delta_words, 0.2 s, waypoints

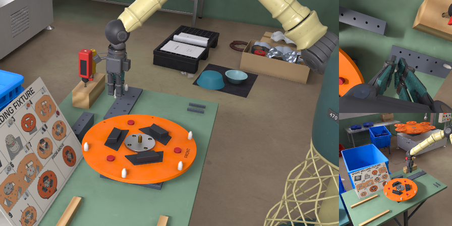R -135 786 1459, 0 100 0, 22 0 98, 8. Base. Camera 911, 4 51 86, 100 -9 0

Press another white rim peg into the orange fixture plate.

R left 6 up 13 near 65 tipaway 0 close 8 B500500500
